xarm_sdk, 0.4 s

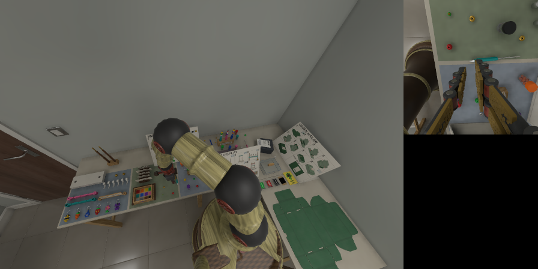R 436 248 125, 0 -2 -100, 99 -10 0, 16. Base. Camera 49 171 1110, 58 -21 -79, -33 -94 0
arm.set_servo_cartesian([435.7, 247.9, 124.8, 180.0, 0.9, 84.2])
arm.set_gripper_position(106)
base.move(0.0, 0.0, 0.0)

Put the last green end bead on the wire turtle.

arm.set_servo_cartesian([403.7, 338.6, 75.5, 180.4, 0.4, 83.6])
base.move(0.2, 0.1, 0.0)
